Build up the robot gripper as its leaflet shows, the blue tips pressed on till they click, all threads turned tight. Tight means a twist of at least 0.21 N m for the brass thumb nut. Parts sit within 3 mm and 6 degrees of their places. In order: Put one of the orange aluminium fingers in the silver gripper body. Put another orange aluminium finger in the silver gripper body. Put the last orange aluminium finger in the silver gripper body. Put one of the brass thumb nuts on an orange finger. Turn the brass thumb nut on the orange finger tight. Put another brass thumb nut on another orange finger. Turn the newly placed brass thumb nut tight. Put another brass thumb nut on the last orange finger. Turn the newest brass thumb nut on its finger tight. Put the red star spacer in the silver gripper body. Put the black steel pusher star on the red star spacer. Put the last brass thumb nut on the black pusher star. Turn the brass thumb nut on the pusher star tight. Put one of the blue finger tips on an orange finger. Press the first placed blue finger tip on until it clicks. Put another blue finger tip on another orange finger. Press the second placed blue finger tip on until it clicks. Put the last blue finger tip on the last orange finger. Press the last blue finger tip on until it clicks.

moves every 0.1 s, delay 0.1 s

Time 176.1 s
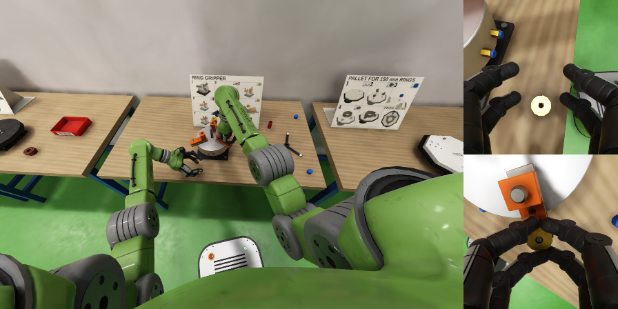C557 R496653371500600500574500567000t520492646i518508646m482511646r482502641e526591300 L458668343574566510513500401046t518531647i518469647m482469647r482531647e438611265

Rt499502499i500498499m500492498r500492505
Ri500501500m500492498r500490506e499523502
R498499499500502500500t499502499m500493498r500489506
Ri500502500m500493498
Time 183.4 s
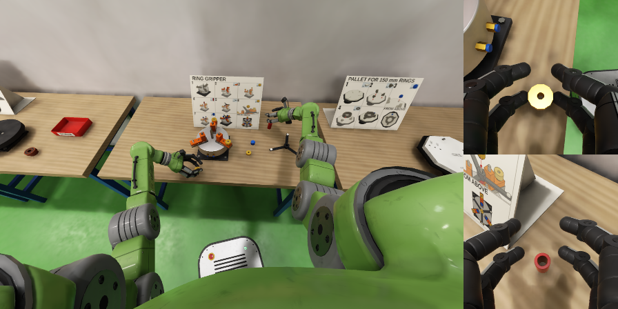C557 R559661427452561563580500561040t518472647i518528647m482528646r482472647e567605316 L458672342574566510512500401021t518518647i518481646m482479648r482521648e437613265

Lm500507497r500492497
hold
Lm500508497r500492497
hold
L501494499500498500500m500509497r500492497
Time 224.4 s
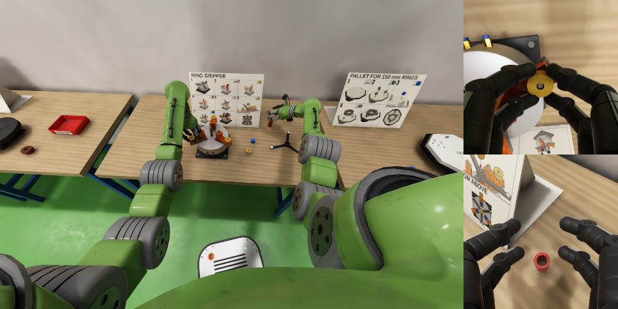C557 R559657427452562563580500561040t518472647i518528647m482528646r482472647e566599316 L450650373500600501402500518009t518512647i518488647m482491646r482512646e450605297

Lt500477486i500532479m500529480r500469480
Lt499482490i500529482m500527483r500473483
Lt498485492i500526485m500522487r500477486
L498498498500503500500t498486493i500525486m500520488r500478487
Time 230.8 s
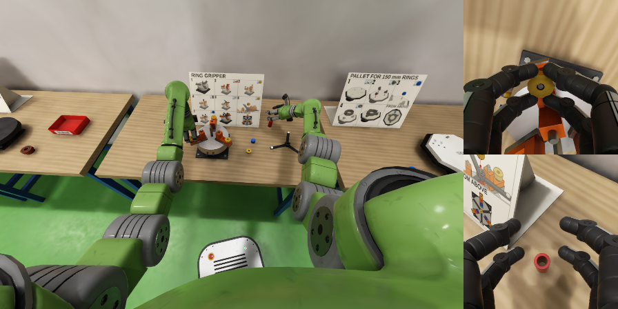C557 R559657427452562563580500561040t518472647i518528647m482528646r482472647e566599315 L450650373500600500479500598004t520509644i518489645m482490645r482510644e450607297

Lt499507502i500492502m500493502r500508502
Li500495502m500494502r500505502
L500500498500499500500i500498501m500497501r500501501
L500497498500492500500
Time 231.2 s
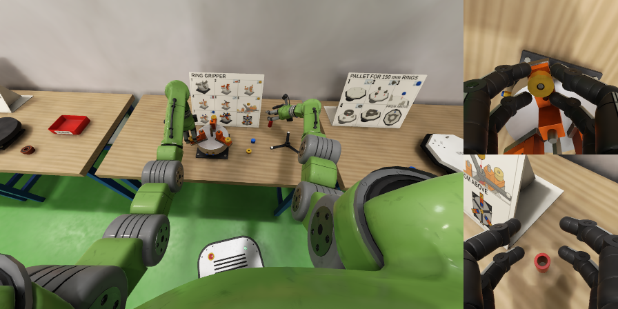C557 R559657427452562563580500561040t518472647i518528647m482528646r482472647e567599316 L450650373500600500478500598020t519517646i518482647m482482646r482519646e450607298

L499495498501483500500
L499496498501471500500
L499498498500462500500
L500499498500458499500
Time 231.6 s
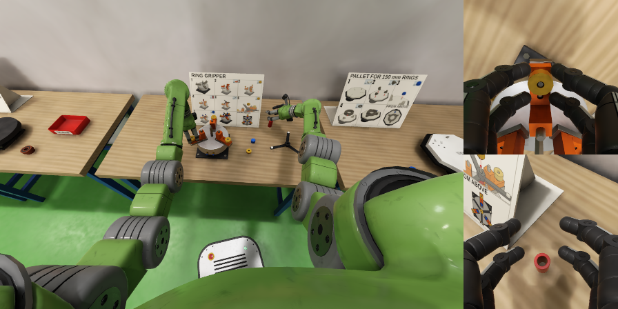C557 R559657427452562563580500561040t518472647i518528647m482528646r482472647e567599315 L450649373500600501455499589020t519518646i518482647m482482646r482518646e450606297

L500500498500459499500t500498500i500503500m500501500r500498500
L499503498500467500500t500496500i500505500m500504500r500496500
L499505499500477500500t500496500i500505500r500496500
L499504499500488500500t500496500i500505500m500504500r500496500
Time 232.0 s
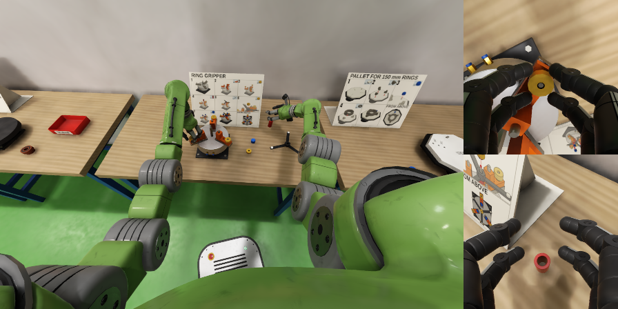C557 R559657427452562563580500561040t518472647i518528647m482528646r482472647e567599316 L450649373500600500412499547014t519515646i518485647m482484646r482515646e450603297

L499501498500496500500t500496500i500505500m500504500r500496500
Lm500504501r500496501
Lt500501500i500502499m500501500r500499499
Lt500495497i500510495m500508496r500490495
Lt500488494i500519490m500518491r500481490
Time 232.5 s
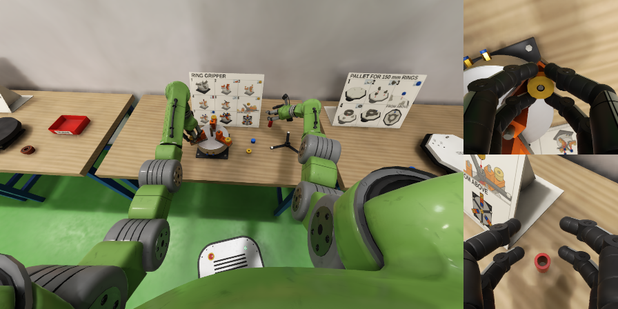C557 R559657427452562563580500561040t518472647i518528647m482528646r482472647e567599316 L450650373500600500408500540005t519511646i518490647m482487647r482512647e450603297

Lt500482491i500526485m500525486r500473485
L499498499500503500500t500481490i500529482m500527484r500470482
L499498499500521500500t499483491i500527483m500525485r500472483
L498498498500541500500t499486492i500526485m500523487r500474485
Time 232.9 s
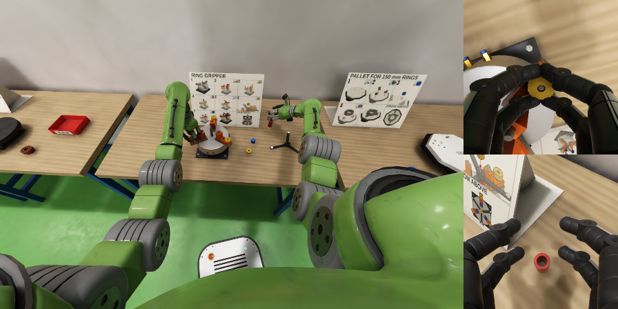C557 R559657427452562563580500561040t518472647i518528647m482528646r482472647e566599315 L450651373500600500409500542000t520504643i518494644m482494643r482507644e450603296

L498498498500550500500t498487493i500524486m500520489r500476487
L499498499501551500500t499488494i500523488m500519490r500478488
L499498499501551500500t498489495i500522489m500517491r500480489
L499498499500548500500t499491496i500520490m500516492r500481491
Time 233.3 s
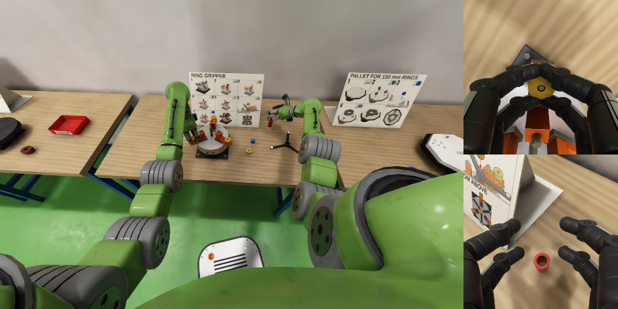C557 R559657427452562563580500561040t518472647i518528647m482528646r482472647e566599315 L450651373500600500455500589000t520504643i518493645m482494644r482507645e450606297

L499498499500530500500t498493496i500519490m500514493r500483491
L499498499500511500500t498495497i500516492m500511495r500485493
Lt498497499i500513494m500507497r500488495e499504502
Lt498499499i500511495m500505498r500490496
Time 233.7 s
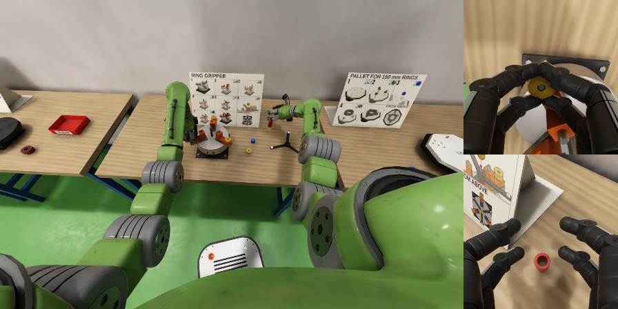C557 R559657427452562563580500561040t518472647i518528647m482528646r482472647e566599316 L450651373500600500499500600000t520504644i518492646m482494644r482508645e450607298

Lt498499500i500510496m500504498r500491496
Lt499500499i500509496m500503498r500492496
L499499499500494500500t499503501i500505498m500500499r500496498
L499499499500489500500t499509502i500497500m500494501r500503500
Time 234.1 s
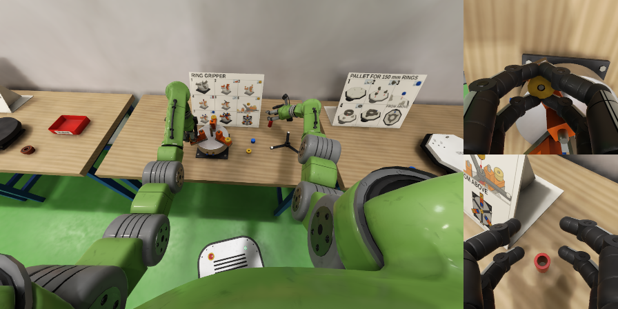C557 R559657427452562563580500561040t518472647i518528647m482528646r482472647e566599316 L450650373500600500499500600000t520504644i518491646m482493644r482509646e450607298

L499498498501487500500t499512502i500491500m500490502r500508501
L499497498500487499500t499511502i500491501m500490502r500510501
L499498498500492499500i500492501m500492502r500508501
Lt499502500i500496500m500497500r500503500
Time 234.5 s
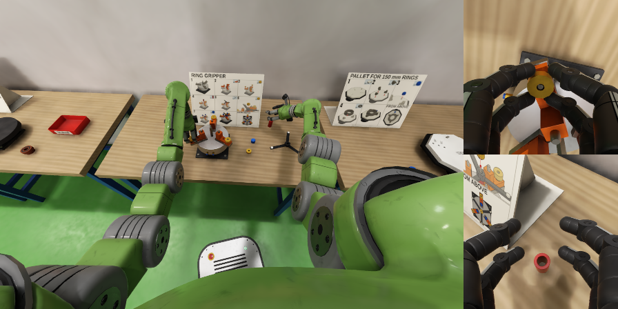C557 R559657427452562563580500561040t518472647i518528647m482528646r482472647e566599315 L450650373500600500482500598015t519516646i518485646m482485646r482515646e450606297

Li500499500m500499500
L500499498
L500499498500498500500
L499497498500492500500
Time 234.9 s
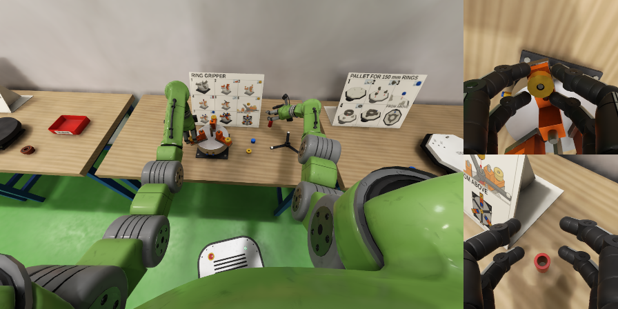C557 R559657427452562563580500561040t518472647i518528647m482528646r482472647e567599316 L450650373500600500479500598021t518518646i518481647m482482646r482518646e450606297

L499495498500483500500
L499495498500471500500
L500498498500461500500
L500499498500457500500
